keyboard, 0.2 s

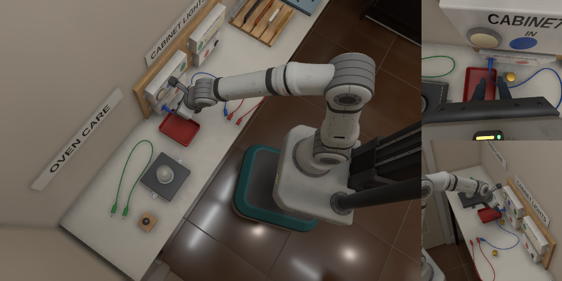R -55 941 426, -40 90 17, 39 0 92, 26. Base. Camera 1036, 6 95 31, 100 -6 0

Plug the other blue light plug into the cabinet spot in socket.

> d19 r6 s1 q13
